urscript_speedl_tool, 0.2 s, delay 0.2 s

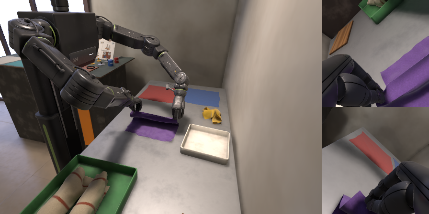R -136 496 876, 9 96 25, 33 -27 91, 0, tips 11 37 104, 17 41 105, 2 39 106, -11 38 103, -23 40 91. L 86 496 806, 0 100 -1, 22 1 97, 0, tips 12 -37 105, 15 -44 106, 4 -43 106, -11 -39 102, -23 -40 92. Base. Camera 1383, 1 48 88, 100 -3 0

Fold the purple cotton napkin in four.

speedl(in_tool([-0.009, -0.093, 0.019, -0.09, 0.00, 0.00]), a=5) # right
rq_move(253) # right
set_thumb([0.000, 0.000, 0.000]) # right
set_index([0.000, 0.000, 0.000]) # right
set_middle([0.000, 0.000, 0.000]) # right
set_ring([0.000, 0.000, 0.000]) # right
set_little([0.000, 0.000, 0.000]) # right
speedl(in_tool([0.002, -0.082, 0.040, -0.11, 0.01, 0.00]), a=5) # left
rq_move(255) # left
set_thumb([0.000, 0.000, 0.000]) # left
set_index([0.000, 0.000, 0.000]) # left
set_middle([0.000, 0.000, 0.000]) # left
set_ring([0.000, 0.000, 0.000]) # left
set_little([0.000, 0.000, 0.000]) # left
set_base([0.000, 0.000, 0.00])
